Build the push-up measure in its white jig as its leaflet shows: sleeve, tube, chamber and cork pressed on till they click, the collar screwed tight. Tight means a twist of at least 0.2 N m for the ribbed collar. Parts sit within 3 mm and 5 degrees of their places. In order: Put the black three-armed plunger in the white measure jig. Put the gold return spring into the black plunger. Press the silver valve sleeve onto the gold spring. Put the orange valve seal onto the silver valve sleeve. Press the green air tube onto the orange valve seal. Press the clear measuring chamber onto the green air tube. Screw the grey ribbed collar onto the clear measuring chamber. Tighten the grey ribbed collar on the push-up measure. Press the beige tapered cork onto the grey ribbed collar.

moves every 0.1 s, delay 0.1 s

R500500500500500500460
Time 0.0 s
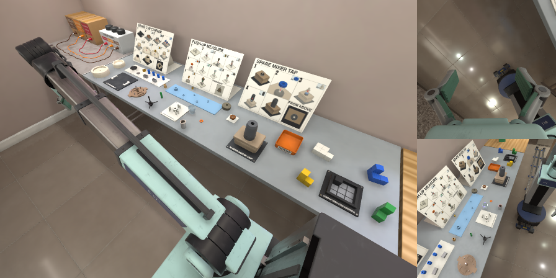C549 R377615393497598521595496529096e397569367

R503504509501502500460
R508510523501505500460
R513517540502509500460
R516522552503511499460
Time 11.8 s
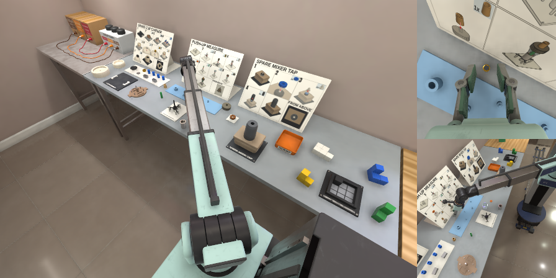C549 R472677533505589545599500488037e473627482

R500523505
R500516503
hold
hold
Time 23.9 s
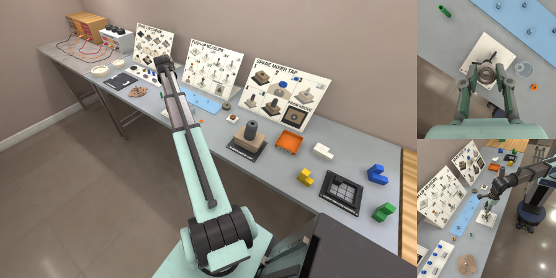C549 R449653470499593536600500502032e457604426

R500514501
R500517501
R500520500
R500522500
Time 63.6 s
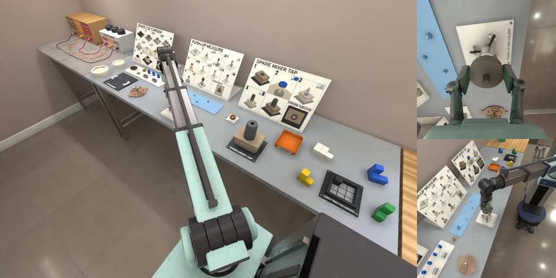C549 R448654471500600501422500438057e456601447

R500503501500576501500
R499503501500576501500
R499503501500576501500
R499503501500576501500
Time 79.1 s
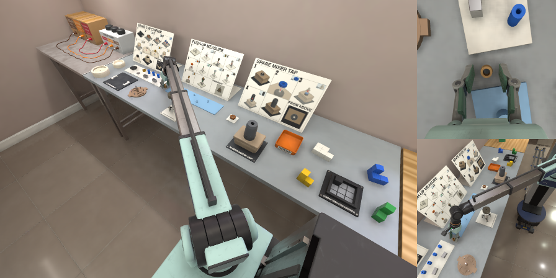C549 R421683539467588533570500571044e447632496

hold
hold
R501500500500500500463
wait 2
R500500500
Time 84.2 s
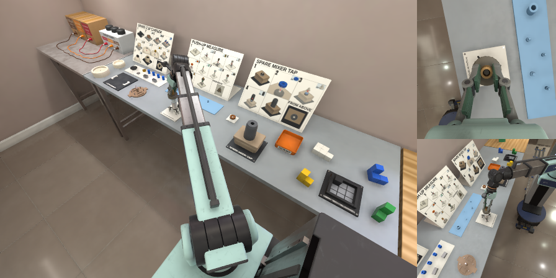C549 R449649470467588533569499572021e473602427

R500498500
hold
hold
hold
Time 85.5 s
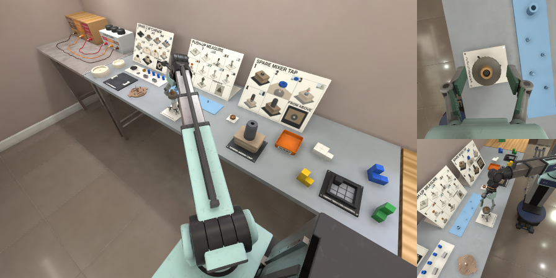C549 R449648470467588533569499572070e473602427

R500487499
R501473498
R505458495
R509448491
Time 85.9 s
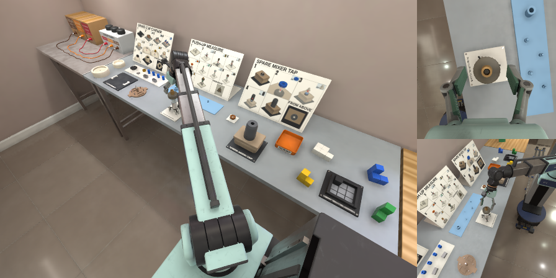C549 R449642469467588533569499572070e474596427

R513443488
R514442486
R514446486
R512454488
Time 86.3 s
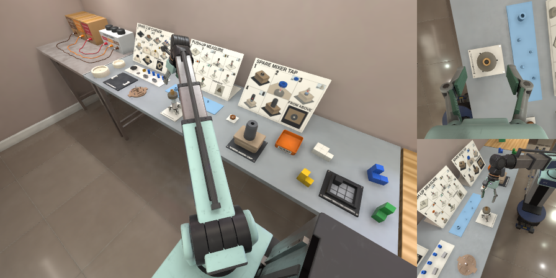C549 R453624466467588533569499572070e477581423

R509469492
R505483495
R502493498
hold
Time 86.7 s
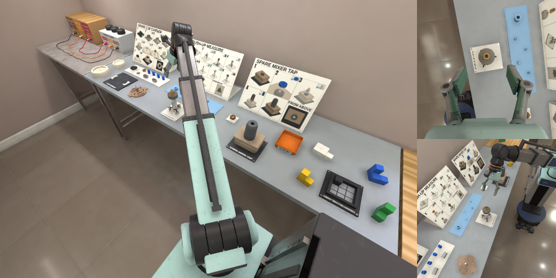C549 R456616463467588533569499572070e479574422

hold
hold
hold
hold
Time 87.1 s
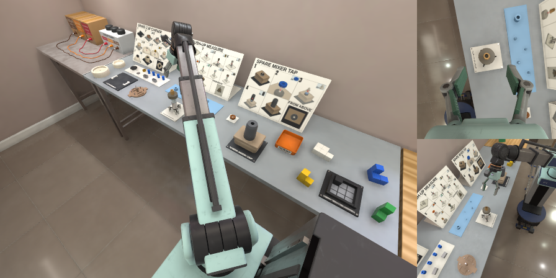C549 R456616463467588533569499572070e479574422

hold
hold
hold
hold
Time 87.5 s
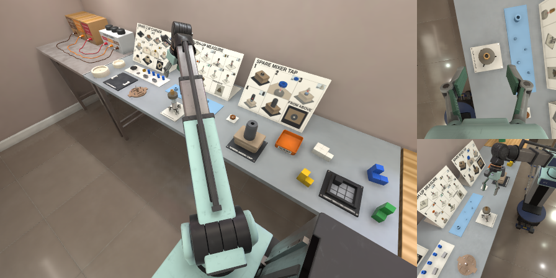C549 R456616463467588533569499572070e479574422

done
